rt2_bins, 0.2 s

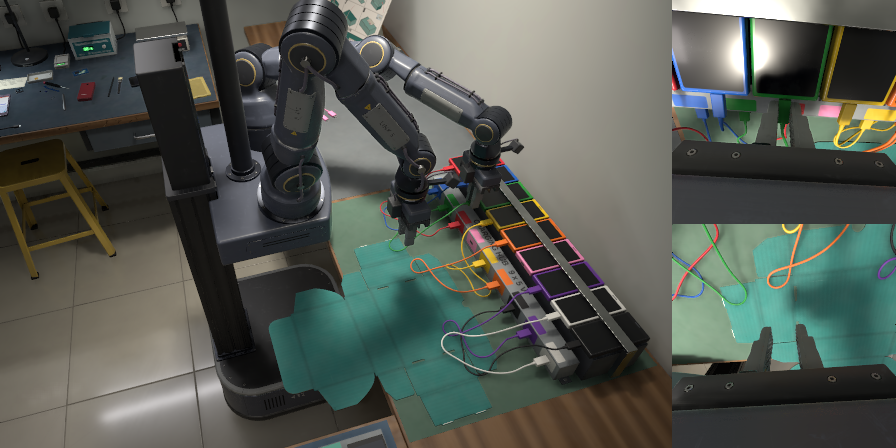R 274 -342 142, 0 0 -100, 0 -100 0, 26. L 495 -244 95, -2 0 -100, -2 -100 0, 12. Base. Camera -100 -1078 998, 20 68 -71, 96 -29 -2

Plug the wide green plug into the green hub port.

0 128 128 128 128 128 128 195 129 128 129 128 128 128 255 128 128 128
